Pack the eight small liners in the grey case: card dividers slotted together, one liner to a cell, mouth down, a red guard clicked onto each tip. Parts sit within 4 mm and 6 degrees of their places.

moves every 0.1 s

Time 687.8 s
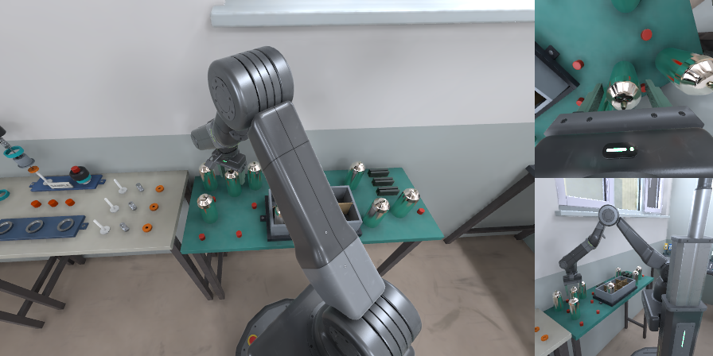C549 R463666389500600500411500545066e490543327

hold
hold
hold
R501496499500500500494
R506485497
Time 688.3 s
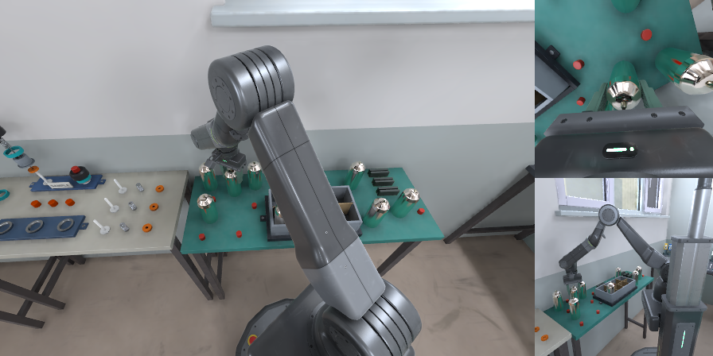C549 R463666388500600500411500545055e490543327

R513472494
R525465488
R534464484
R539467482
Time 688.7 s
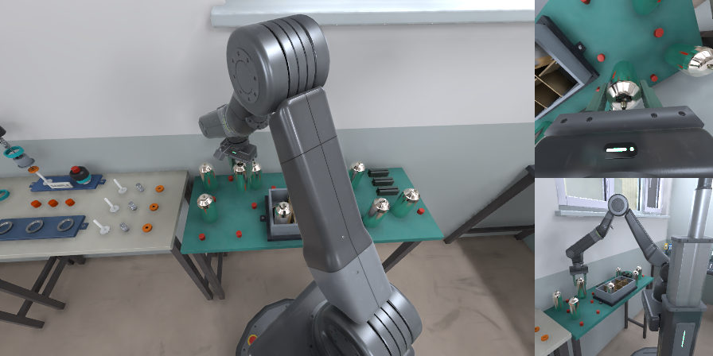C549 R475650383500600500411500545055e499532319

R542472481
R545482479
R548492478
R550498477
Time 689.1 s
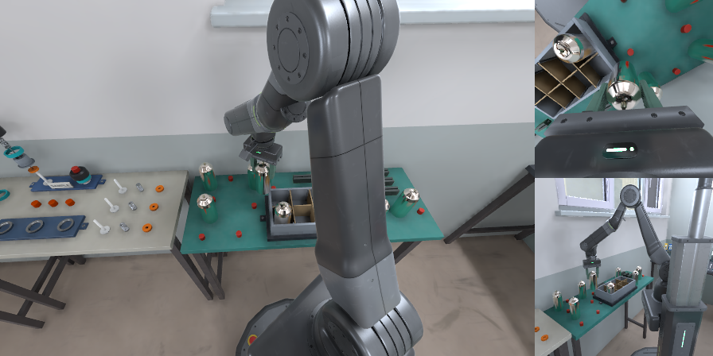C549 R496644374500600500411500545055e512521310

R550499477
R550499477
R550499477
R549500477
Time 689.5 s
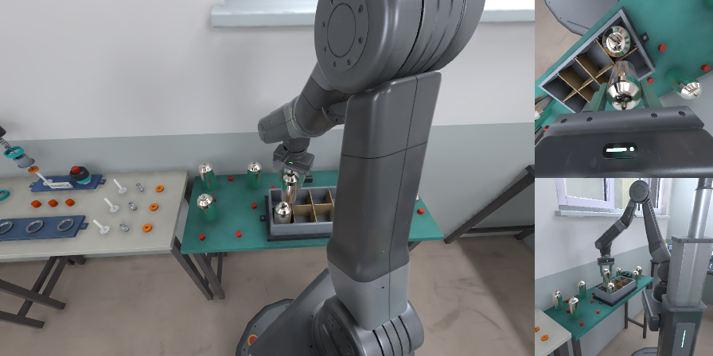C549 R518644364500600500411500545055e523516304

R549500477
R550499477
R549499477
R541499481
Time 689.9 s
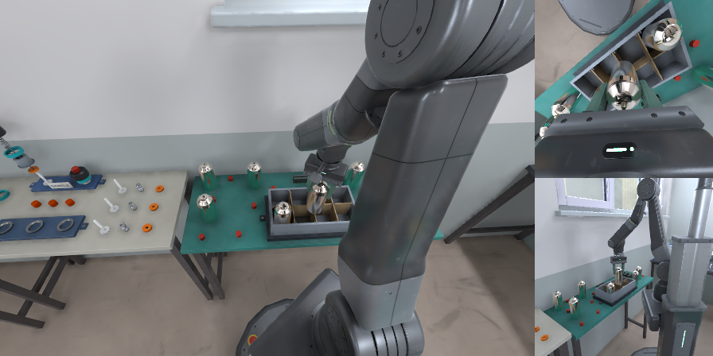C549 R536644355500600500411500545055e532512298

R532499485
R518499491
R506499497500500500500
R500500500
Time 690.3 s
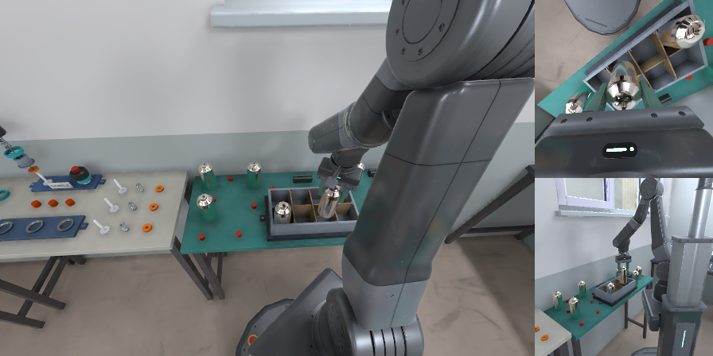C549 R545644351500600500411500545055e536512296

hold
hold
hold
R501515499
R501531500
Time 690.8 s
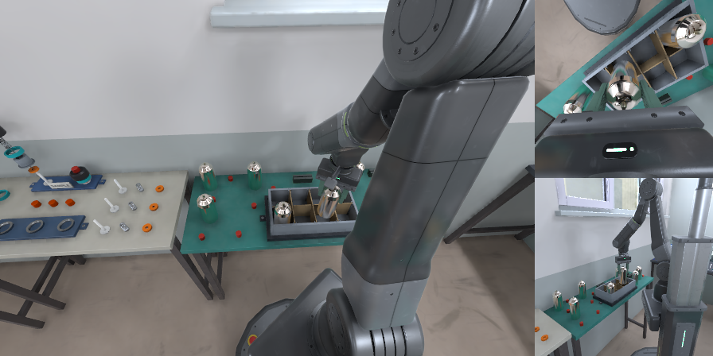C549 R545645351500600500411500545055e535513299

R501540500
R500540499
R500529499
R500516499500500500519
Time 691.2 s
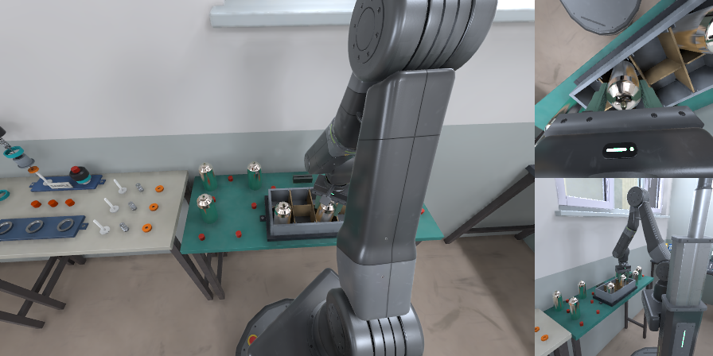C549 R545663351500600500411500545055e533520315

hold
hold
R501500499
R501498499
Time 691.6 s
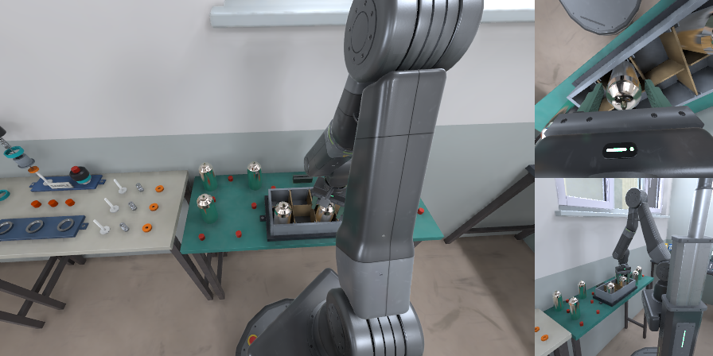C549 R545665351500600500411500545074e533521317

R500485499
R502471500
R510463500
R521464500
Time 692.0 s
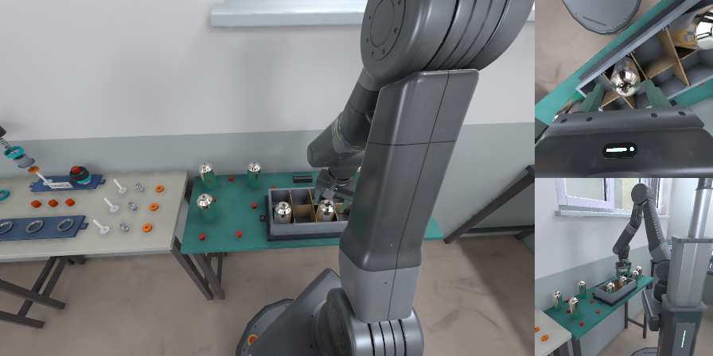C549 R547654351500600500411500545074e535515306

R535475502
R546488503
R551497504
R551502503
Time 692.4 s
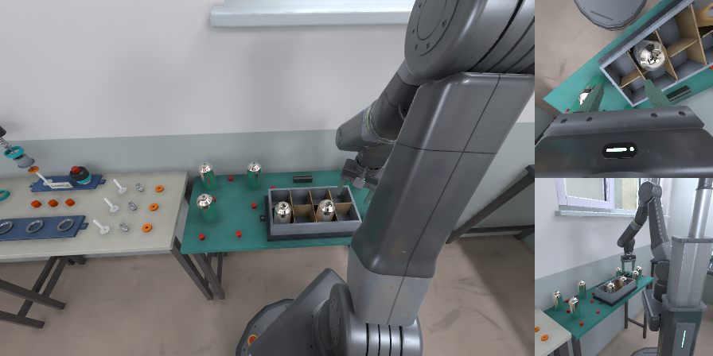C549 R563647353499600500411500545074e544514302

R551504503
R550504503
R543503502
R532502501
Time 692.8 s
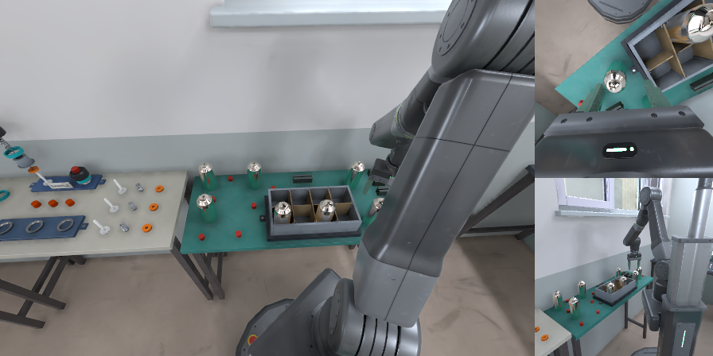C549 R586648354499600500411499545074e554517307

R517501501
R505500500
R500500499
hold
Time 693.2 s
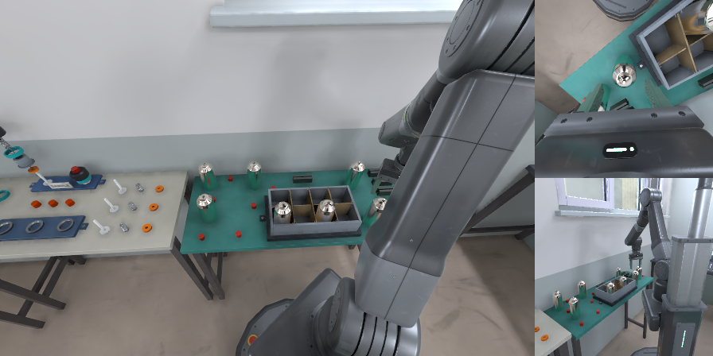C549 R591649355500600500411500545074e556518308

hold
hold
R499500499
hold
R499499499
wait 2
